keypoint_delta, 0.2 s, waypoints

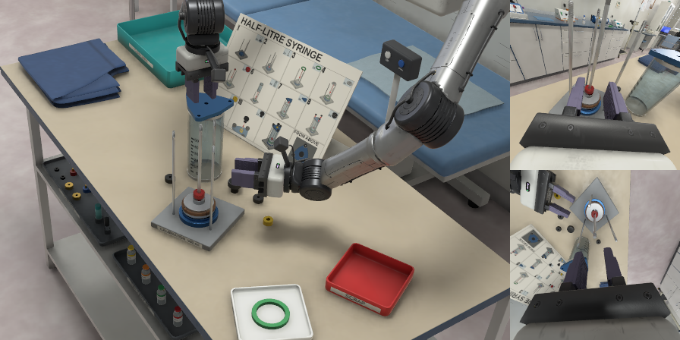R -59 840 1402, 0 100 0, -85 0 -52, 30. L 28 1032 1389, -99 5 15, 15 -1 99, 33. Base. Camera 1191, 4 59 80, 100 -6 0

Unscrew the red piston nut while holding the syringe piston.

R501500500 L486507502500502499500501499 B500500500
